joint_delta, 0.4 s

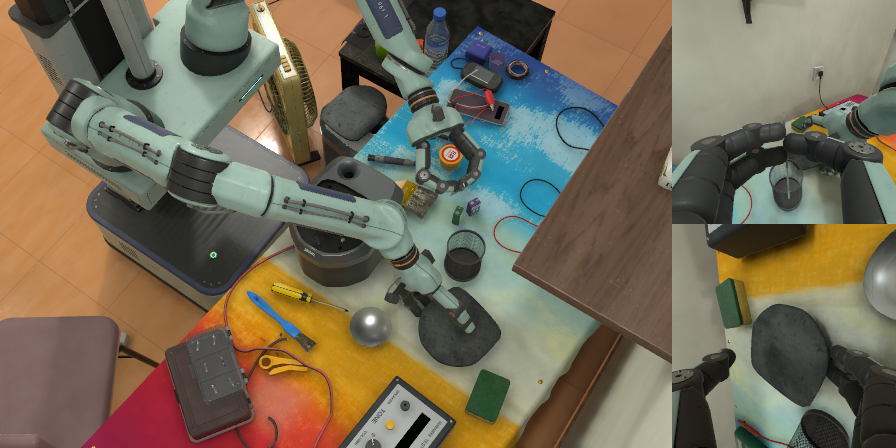R joints -1 64 18 68 -86 44 -129, 873 -100 744, 55 -3 -83, -83 11 -55, 122, tips 0 -76 177, 15 69 178, -15 69 179. L joints -19 37 -21 107 -36 -44 123, 791 72 941, 80 -52 -31, -55 -84 0, 0, tips 0 11 159, 15 -7 160, -15 -7 160. Torso joints 367. Camera 1104 -688 2341, -30 35 -89, 82 58 -4

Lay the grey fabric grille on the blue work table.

R483495486514491517508499t500502499i500501500m500501500 Lt500476481i500520486m500520485
